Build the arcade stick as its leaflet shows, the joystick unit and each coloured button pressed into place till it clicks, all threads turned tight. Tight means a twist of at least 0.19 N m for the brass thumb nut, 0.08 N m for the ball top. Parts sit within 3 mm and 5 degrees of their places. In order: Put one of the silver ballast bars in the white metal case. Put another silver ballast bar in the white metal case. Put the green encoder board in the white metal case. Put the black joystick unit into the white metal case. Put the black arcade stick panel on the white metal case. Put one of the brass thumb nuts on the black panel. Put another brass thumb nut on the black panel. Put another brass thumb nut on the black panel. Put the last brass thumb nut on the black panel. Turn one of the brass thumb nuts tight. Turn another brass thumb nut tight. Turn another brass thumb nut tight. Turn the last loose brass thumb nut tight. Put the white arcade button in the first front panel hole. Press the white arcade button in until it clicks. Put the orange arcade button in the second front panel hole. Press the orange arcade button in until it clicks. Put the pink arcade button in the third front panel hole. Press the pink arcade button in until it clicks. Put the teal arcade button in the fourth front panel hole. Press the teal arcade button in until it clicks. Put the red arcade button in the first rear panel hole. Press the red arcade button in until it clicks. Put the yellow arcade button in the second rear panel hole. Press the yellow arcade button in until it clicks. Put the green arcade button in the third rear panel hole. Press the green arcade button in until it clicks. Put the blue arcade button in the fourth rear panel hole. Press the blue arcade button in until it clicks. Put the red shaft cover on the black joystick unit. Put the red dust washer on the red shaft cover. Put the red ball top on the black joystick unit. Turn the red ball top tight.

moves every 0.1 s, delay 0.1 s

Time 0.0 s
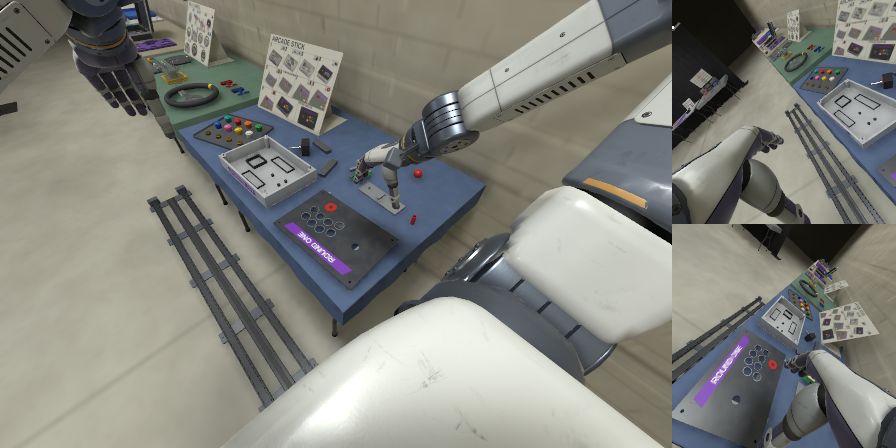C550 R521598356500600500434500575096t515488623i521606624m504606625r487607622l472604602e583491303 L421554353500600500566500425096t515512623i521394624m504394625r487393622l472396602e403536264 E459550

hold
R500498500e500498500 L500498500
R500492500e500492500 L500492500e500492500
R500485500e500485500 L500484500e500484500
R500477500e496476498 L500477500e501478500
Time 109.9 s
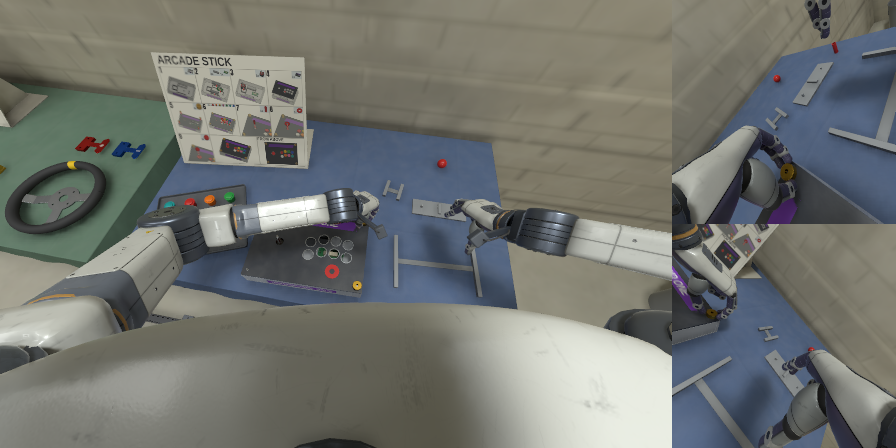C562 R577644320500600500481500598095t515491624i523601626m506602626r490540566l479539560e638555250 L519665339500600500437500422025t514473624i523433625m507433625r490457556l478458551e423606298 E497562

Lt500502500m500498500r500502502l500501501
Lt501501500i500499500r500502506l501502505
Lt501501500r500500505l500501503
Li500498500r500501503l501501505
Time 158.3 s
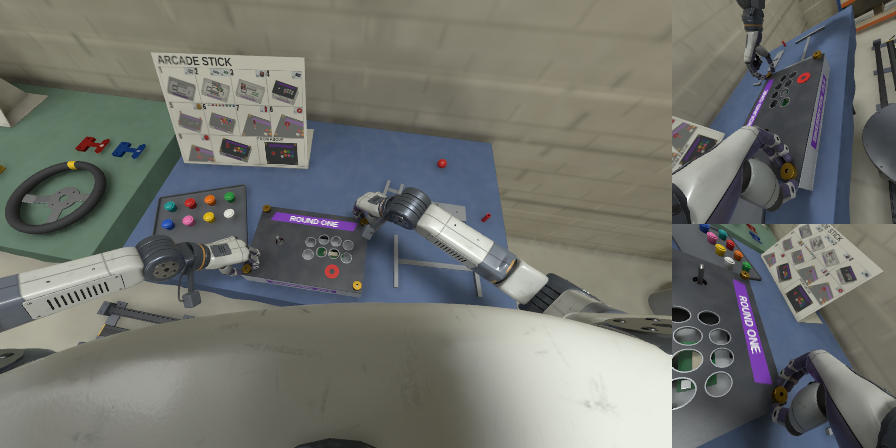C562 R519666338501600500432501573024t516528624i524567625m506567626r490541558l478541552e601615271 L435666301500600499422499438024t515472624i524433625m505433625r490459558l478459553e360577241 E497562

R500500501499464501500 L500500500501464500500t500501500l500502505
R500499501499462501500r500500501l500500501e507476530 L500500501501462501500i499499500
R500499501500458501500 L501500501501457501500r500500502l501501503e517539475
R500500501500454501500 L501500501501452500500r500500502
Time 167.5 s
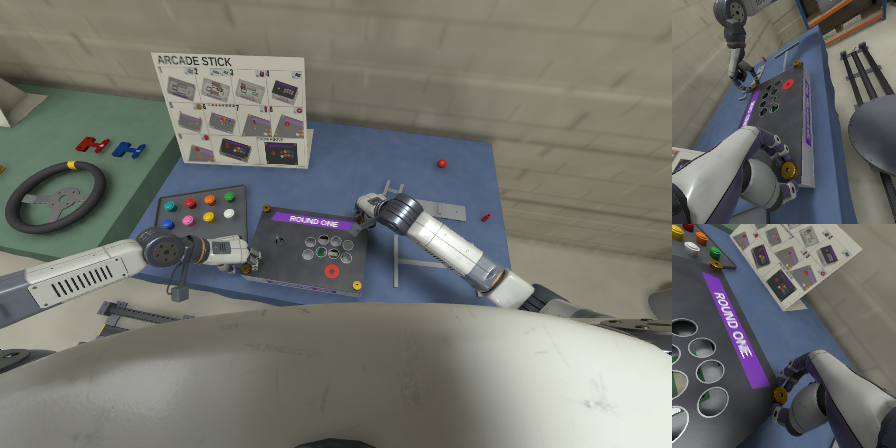C562 R519666338501600500454500589024t515528624i524567626m506567625r490542557l478541552e595621265 L434666302499600499409499459025t516473624i525432626m507433626r490460558l478459553e361579244 E497562

R501499501500462501500t500500501r500500504l500500502 L502500499501463500500i499500499r500500505l500500503
R501500501499461501500 L501500500500461500500r500499504l501502503
R500500501499459501500 L501500501501459500500r500500503l501502503
R500499502499455501500r500499501l501500502e497482529 L500500501501455500500r500500502l501501503e530548459
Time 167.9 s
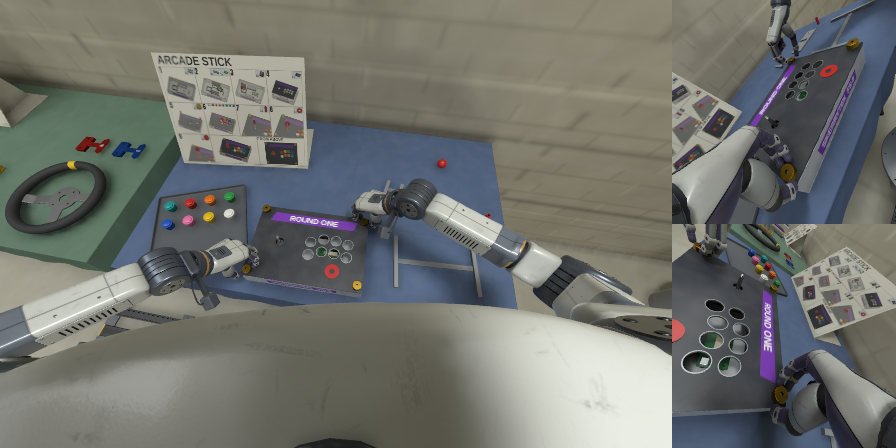C562 R519666338501600500415501553025t515527624i524568626m506567625r490541561l478541554e604610276 L435666301500600499440499420026t515474624i524433625m507433626r490460563l478460556e363586232 E497562

R500499502500451501500r500499501 L500500500500451500500r500500502
R499499501500448501500m500499501 L500500499500447501500r500500502
R499499501499445501500l500499501 L500501500500443501500e573566469
R499499501499447501500t500505500i499493500m500495500r500500504l501498504 L501501500500446501500t500496500i500503500m500506499r500500501
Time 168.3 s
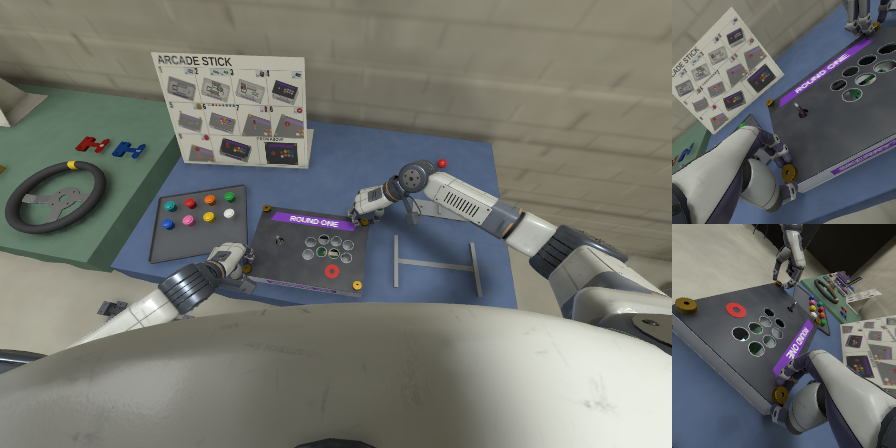C562 R520666339501600501402501481025t515527624i524568626m506567625r490541562l478541555e597604292 L435665302501600500512500401026t515474624i524433625m507433626r490460565l479461559e387613213 E497562

R499499502499457501500m500494500 L501501500499457501500
R500500501500476500500t500505500i500493500m500494500r500500503 L502500499499476501500i500503501m499506500
R500500500500502499500t500505498i500498498m500498498 L501500499499502501500t500501500i500503500m499500500
R501501500500526499500t501511496i499495497m500496497r500500497l500501498 L501501500499526501500i500504500e462478505
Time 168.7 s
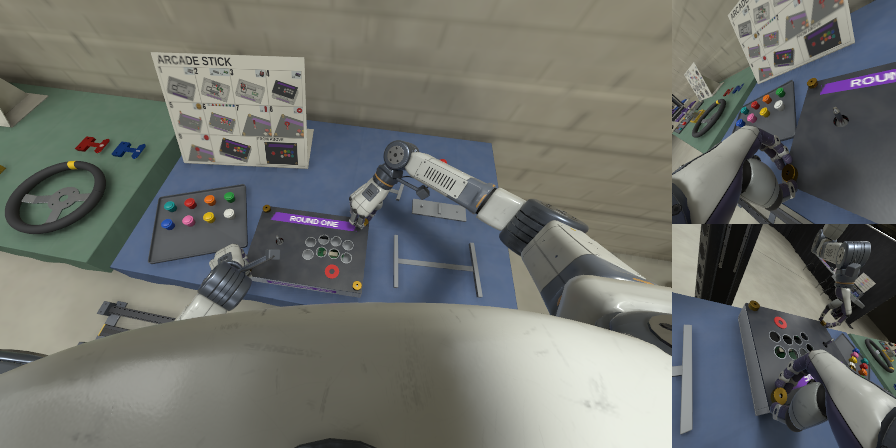C562 R519666339499600500422500437018t515530625i524563626m506563626r490540566l479539559e590603298 L435665301500600501557500418021t514472624i524435626m506437626r490460566l479461559e402623210 E497562

R501501499500545500500t501515495i498494497m500494496l501500497 L500501500499544500500t501494499i500502500m500503499
R501500499500553500500t502515495i498493498m500492497r500500497 L500500500500553500500t501487497i499504499m500507498r500500497l500500498
R500499499500554500500i499492498r500500497l501500498 L500500499500554499500t502481495i499507498m500509497l501500497e431437531
R500499499500552501500r500500497l500500498e520510465 L500500500500552499500t501483495i499507497r500500497
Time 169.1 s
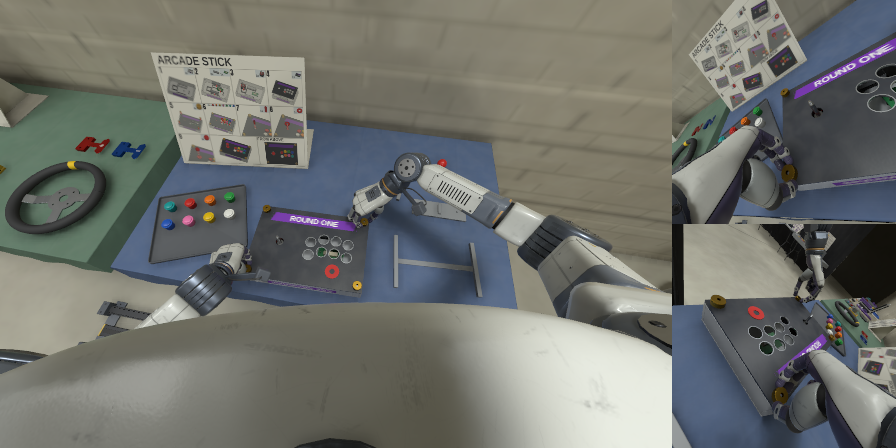C562 R520666339501600500400501492017t514532624i523564625m506564625r490540563l480539556e601605287 L435666301499600500500500400018t516470624i524437625m506438625r490460564l479461558e376603218 E497562

R500499499501549501500t503514496l500500498 L500500500499548499500t500483495i499508497m500509496r500500497l501499497
R500499499501545501500r500500497l500500498 L500500500499544499500r500500497
R500499499501541500500 L499500500500541499500r500500497l500500498
R499499499500539500500r500501497l500501498 L499499500500538499500t500485495i499506498m500508497r500500497l500500498
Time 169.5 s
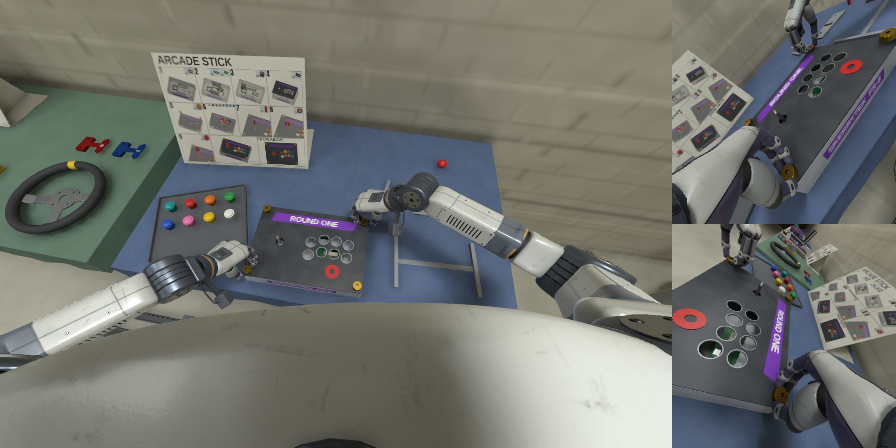C562 R519666338500600500416500554017t515532624i524563625m506564625r490540560l479539554e603612274 L435666301499600499439499421017t516470624i524438625m506438625r490460561l479460555e363584234 E497562

R500499499500537500500 L499500500500535500500t500484495i499507498m500509497l500500498
R500499499501536500500 L498500501500535500500r500499498l500499498
R499499500501538500500r500501498l500501499 L498500501500537500500t499484495l500499498
R499499500500541500500 L499500501500540499500i498509497m499510496r499499498
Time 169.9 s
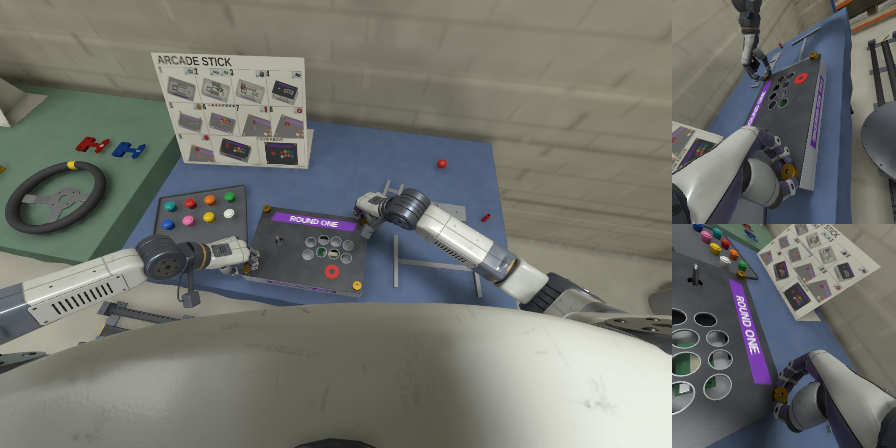C562 R519666338500600500453500588017t515532624i524564625m506564625r490541558l479540552e594622265 L435666301499600500408499460017t517469624i524437625m507438626r491460558l479460553e361580243 E497562

R499499500500544500500 L500500501499544499500
R499499500500549499500r499502499l500501499 L500500501499550500500
R499499500500553499500t501510497i498494498m500494498r500501500 L500500501500553500500t498490497i499507498m500507497r500499500l500499500
R499499500501547499500t500503499i500498499m500498499l500500501 L500500502500546500500t499497499i500502499m500502499r501500500l500499500
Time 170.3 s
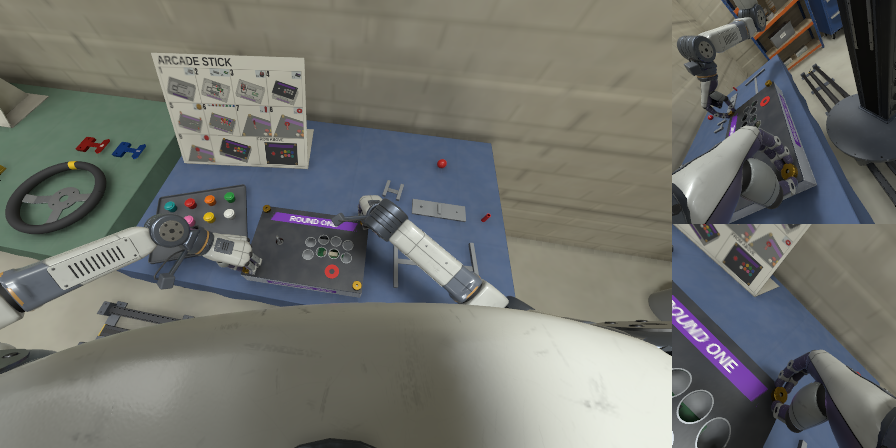C562 R519666338500600499514501599017t515532624i524564625m506564625r490543556l478541551e573632258 L435666302500600500402500522016t517469624i524437625m506438626r490459557l478459551e366587254 E497562

R499499500501535499500t500499500i500501500m500502500r500499500l500499501e458508500 L499499502499534500500t500501500i500499500m500499500l500501500
R500499500500519499500t500497500i500504500m500504500r500499500 L499499501499519501500t500503500i500497500m500497500l500501500
R500499500i500503500 Lt500504500i500497500m500497500r499500500
Rm500501500 L500500500500502501500t500503500i500499500r499500500
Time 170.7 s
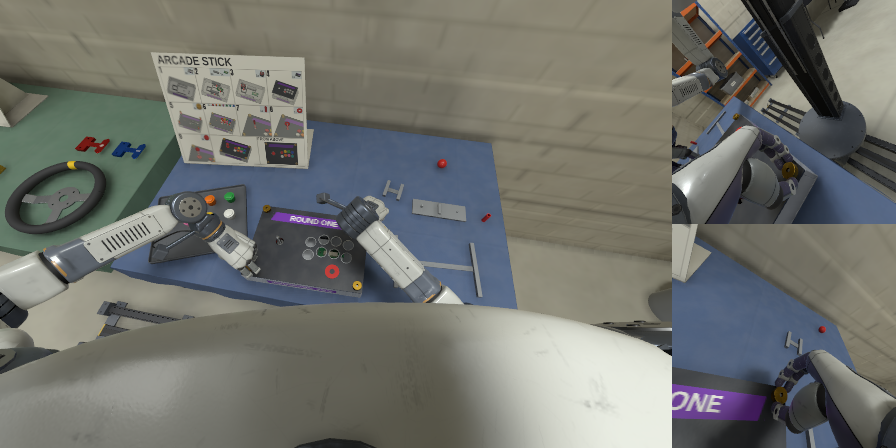C562 R519666338500600500552500585021t515530624i525566625m506566625r490542556l478541552e563634257 L435666302501600500418501558020t517470624i524433626m506436626r491459557l478459551e370591259 E497562

Lt500501500
Rt500498500r500499504l501499503
R500500500500493500500i499500500 L500500500500493500500
R500500500500482500500r500499507 L500500499500482500500
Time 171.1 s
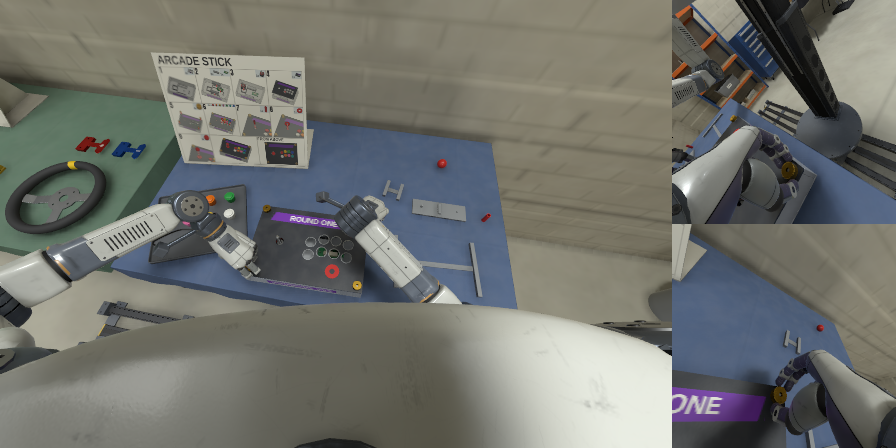C562 R519666338500600500552500585024t515528624i525567625m506568625r490541558l478540553e563634258 L435666302500600500419500558025t517473624i524432626m506434626r490459557l478459551e370591259 E497562

R501500500500467500500l501498503 L500500498500467500500
R501500500500453500500r500500504e558485506 L500500499500453500500e482480470
R502500499500448501500l501499503 L500500499500448500500i500501500m500498500r500500502l501500502
R502500500500451501500r500500502 L500500499500450500500t499501501m501499500r500499504l501501503
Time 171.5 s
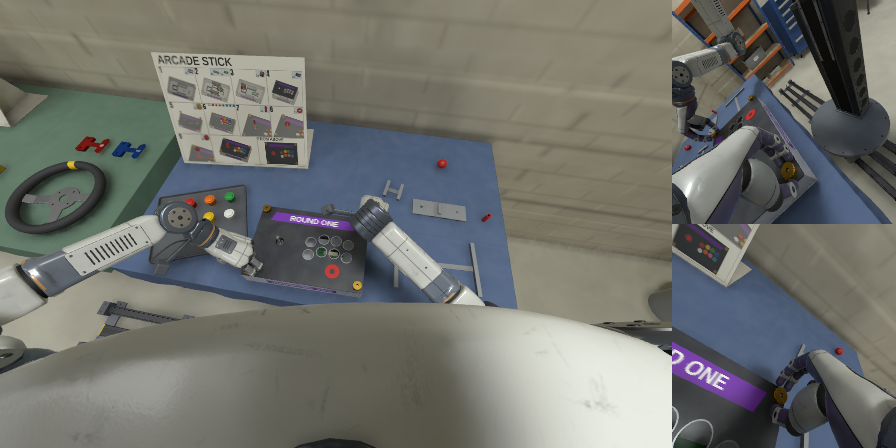C562 R519666339501600500505500600025t515527624i524567625m506568625r490540564l479538557e583629260 L435666302500600500401500512025t517473624i524432626m506434626r490459557l478459551e364584249 E497562

R501500500500455501500 L500500499500455500500r500500505
R500499500500459501500l500501501 L500500499501459499500t499501500l500501505e495494475
R501500500500461501500 L501499499501461499500i499500500e500506470
R501500501500463501500 L502500498501463500500r500500502l500500504e505517466
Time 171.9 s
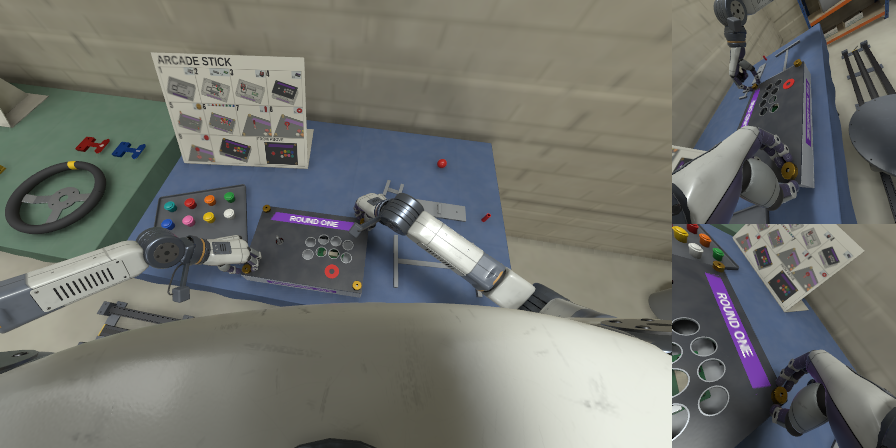C562 R519666338501600500452500588025t515527624i524567625m506568625r490540566l479538558e596621266 L435666302499600499409499458026t516474625i524433626m507433626r490459562l479461555e361580242 E497562

R501500501500461501500l500500501 L502500499500462500500r500500502
R501499501499458501500 L501500500500459500500t499500500r500500502e519534459
R501499501499457501500e507471534 L500500501501457500500r500500502
R501500502499455501500 L499500500501454501500
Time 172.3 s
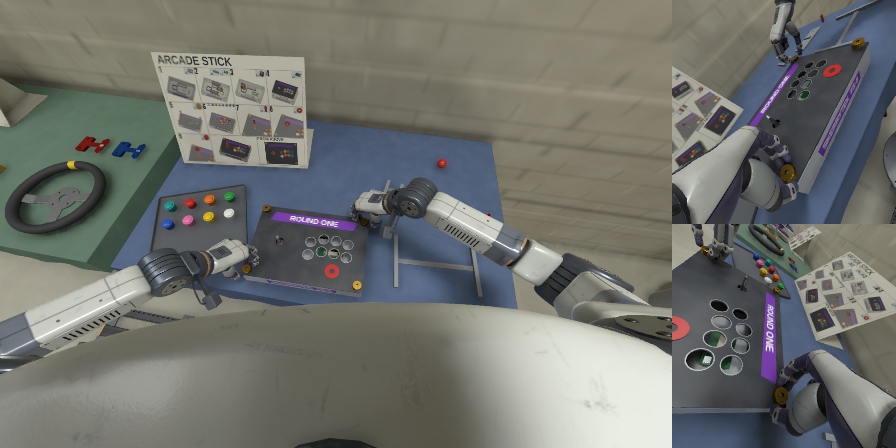C562 R519666338501600500410501543025t515527624i524567625m506568625r490540566l479539559e605607280 L436666301501600499449500414026t515474624i523433626m507433626r490459564l478461559e368594223 E497562

R500500501500453500500 L499500500500451501500r500500502
R499500501500449500500 L500500500500448501500
R499500501499445500500i500499500m500499500 L500500500500444501500t500499500i500502500m500502500e583560473
R499499502499449501500t500503500i500496500m500495500 L501500500499449501500t500495500i500506500m500506500
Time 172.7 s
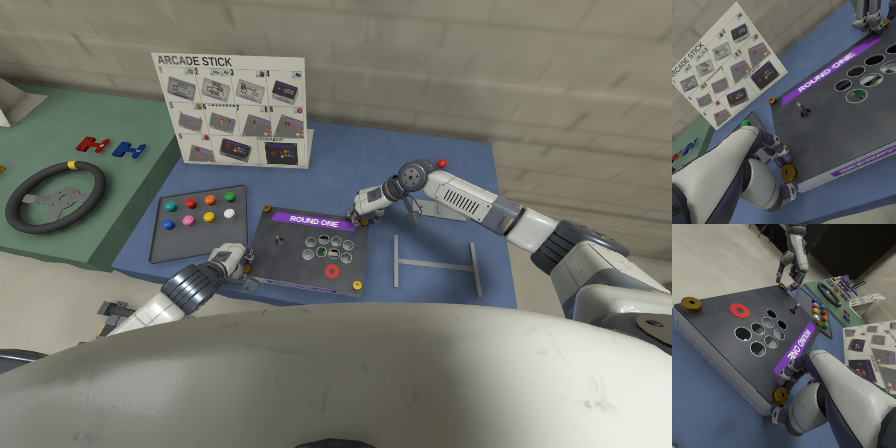C562 R520666339501600501403501477025t515527624i524567625m506568625r490540566l479539559e597603294 L436666302501600500516500401026t515474624i523433626m507433626r490459566l478461559e395617208 E497562

R499499502499460501500i500496500 L501500500499459501500
R500500500499481500500t500503500i500495500m500495500 L501501500499481501500t500495500i500505499m500505499
R501500500500506499500t500503501i500501500m500501500 L501501499499506501500t501496499i500502499
R501501499500530499500t500503499i500498499m500498499 L500501499500531501500t502490497i499504498m499506497r500500497l501500498
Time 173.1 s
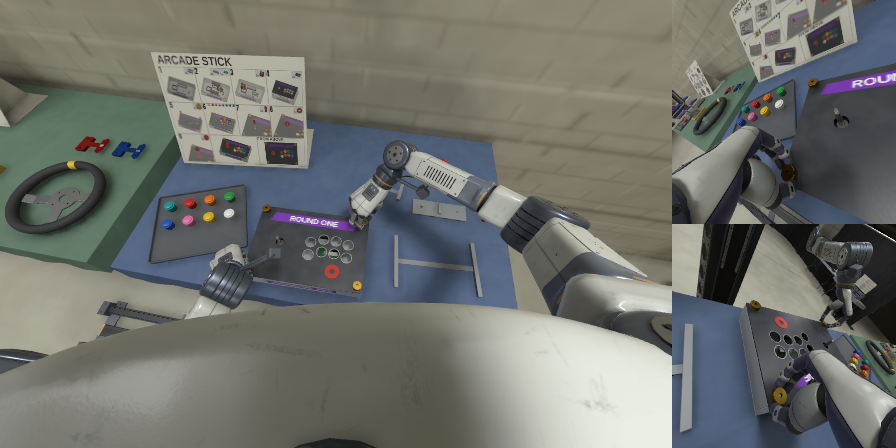C562 R519666339499600500421499438020t515529624i524564626m506564626r490540566l479539559e591602298 L435666301501600500556500417019t514471625i524438626m507437626r490459566l478461559e409625206 E497562

R501501499500547499500t501509497i499495498m500494497r500500498l500501498 L500501499500547501500t502483494i499507497m499508496e425457510
R501501499500556500500t502514495i499491497m499490496r500500497l501500497 L499501500500556500500i499508497m499508496r500500497l501500497
R500500499500558501500t503514495l501500497e528511460 L500500500499557499500t501484495i499509498m500508497r500500497
R500499499500555501500m500490496r500500497l501500497e516520458 L500500500499554499500r500500497l500500498
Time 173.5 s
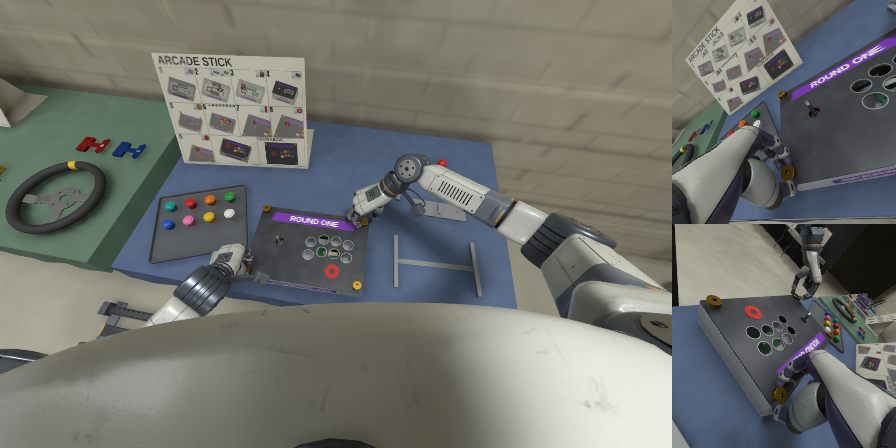C562 R519666339501600500401501487018t514531623i524564625m506564625r490540564l479539558e600603290 L436666302499600500504500400017t516470624i524438625m506438625r490459563l479461557e386611211 E497562

R500499499500551501500m500491497r500500497 L500500500500550499500t500484495r500500497l500500498
R500499499501547500500t502514496l500500498 L499500500500546499500r500500497l500499498
R500499499501543500500r499500497l500500498 L498500500500542499500
R500499499501540500500 L498500501500538500500r500499497l500499498
